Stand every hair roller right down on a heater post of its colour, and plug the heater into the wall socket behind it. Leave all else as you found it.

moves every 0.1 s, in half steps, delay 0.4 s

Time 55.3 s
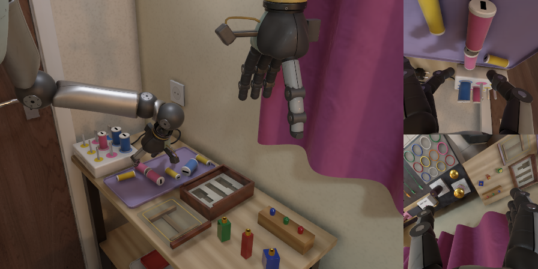C528 R527555378500600500474500597126t500425645i523574647m500574647r477574647e502460311 L455654492459583538431499428056t500538644i523399631m500464646r477401633e394580462

L503526492t500495500m500505500
L502528494t500492500m500508500
L502526494t500489500m500511500
L501522496t500489500m500512500
L498518499t500489500m500511500
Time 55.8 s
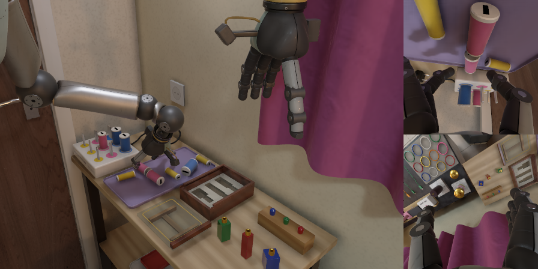C528 R527555377500600500474500597126t500425645i523574647m500574647r477574647e503460311 L455656492460583538431500428055t500538644i523399631m500464646r477401633e395580463

L496510499t500495499i500498499m500507498r500497497
L498502499t500500501i500498498m500501500r500496497
Lt500497499m500506498
Lt500488497i500503502m500517495r500499499
Lt500481493i500506505m500528488r500504503
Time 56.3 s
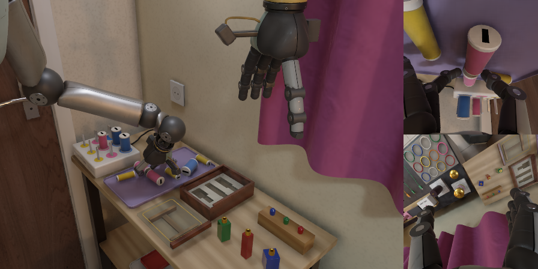C528 R527555378500600500474500597126t500425645i523574647m500574647r477574647e503460311 L456663491460583538431500428027t500524645i523399631m500479646r477401633e398579464

Lt500479492i500506505m500529486r500506505
Lt500479492i500506505m500529486r500506505
Li500506505r500506505
Li500507505r500507505e513498500
Li500507504
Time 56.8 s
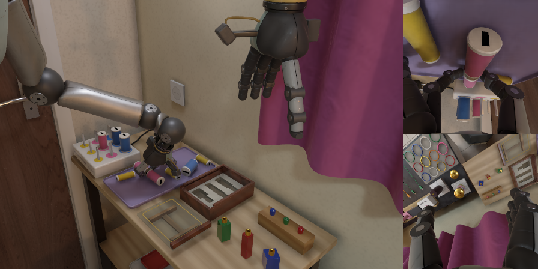C528 R527555378500600500474500597126t500425645i523574647m500574647r477574647e503460311 L456663491460583538431500428023t500523644i523402633m500482646r477401633e398579464

L500486497
L501468496i500506504r500504502
L504454495498496493500i500507504r500504502
L508448493496490485500i500507504r500505503
L509448492493478472500i500503501r500505503
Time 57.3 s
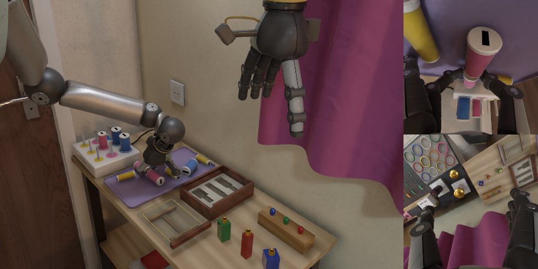C528 R527555378500600500474500597126t500425645i523574647m500574647r477574647e503460311 L456663491460583538431500428023t500522644i523411639m500482646r477410639e398579464

L509456492490466460500i500502501r500505502
L503466492490458453500i500502501r500503501
L496472492492456451500
L489474492494454451500i500502501r500503501
L483476492497454450500
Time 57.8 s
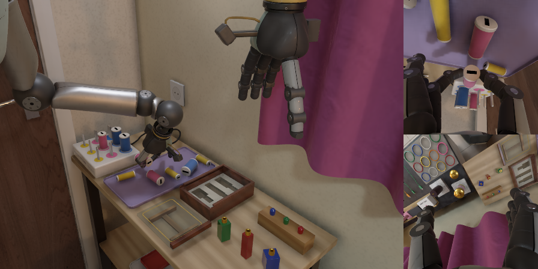C528 R527555378500600500474500597126t500425645i523574647m500574647r477574647e503460311 L458650490472592528445508417023t500522644i523419644m500482646r477418643e390582454

L478476493499454452500
L469474494499454452500e447490418
L462472497500454453500e443482412
L457470498503456452500e434470418
L450468503506456449500e430460417
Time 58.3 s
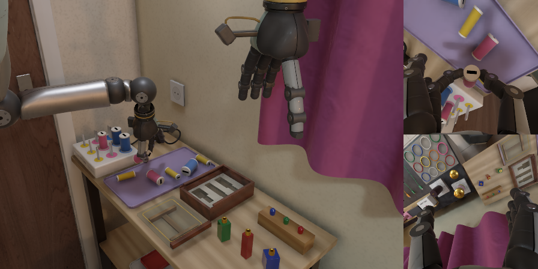C528 R527555378500600500474500597126t500425645i523574647m500574647r477574647e503460311 L456644488504598518486519403022t500522644i523421645m500482646r477421645e375583433

L444468508508458449500e420450430
L441468516510462450500e407440458
L438466523513466450500e411436468
L438466533513472452500e426440479
L437470540514478455500e450454483
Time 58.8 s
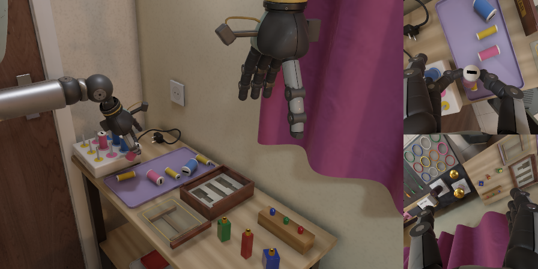C528 R527555377500600500474500597126t500425645i523574647m500574647r477574647e503460311 L444635489541586532541514410022t500522644i523421645m500482646r477422645e357574410

L442478547514486465500e470470493
L446484549510492477500e480484507
L459498542504496488500
L473516530
L485518516
